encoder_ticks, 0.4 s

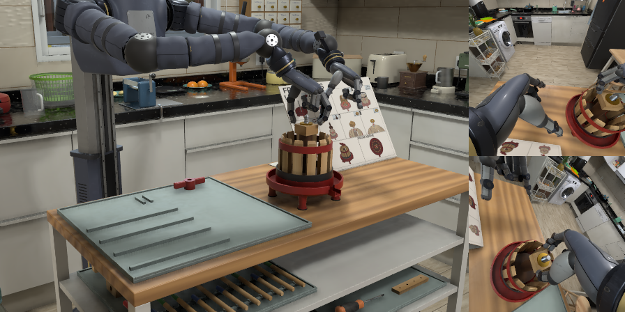R joints 73 17 -72 67 54 -62 29, 696 -40 219, 0 0 -100, 93 37 0, 54, tips 15 13 124, 24 81 125, 6 83 125, -10 41 63, -21 39 57. L joints 76 35 -82 65 89 -37 37, 728 138 237, 0 -57 -82, -100 0 0, 70, tips 15 12 123, 15 -103 125, 6 -44 74, -10 -40 66, -21 -39 59. Torso joints 881. Base. Camera 1230 -1312 499, -49 83 -27, 86 51 0
2882,2245,1223,2815,2658,1346,2378,54,15,13,124,24,81,125,6,83,125,-10,41,63,-21,39,57,2915,2444,1118,2786,3060,1627,2467,70,15,12,123,15,-103,125,6,-44,74,-10,-40,66,-21,-39,59,881,0,0,2048

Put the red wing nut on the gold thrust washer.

2908,2261,1240,2856,2668,1299,2392,51,15,14,124,24,80,125,6,80,126,-10,41,65,-21,40,59,2916,2445,1117,2788,3059,1628,2469,70,15,12,123,15,-105,124,6,-44,73,-10,-40,66,-22,-39,58,881,0,0,2048
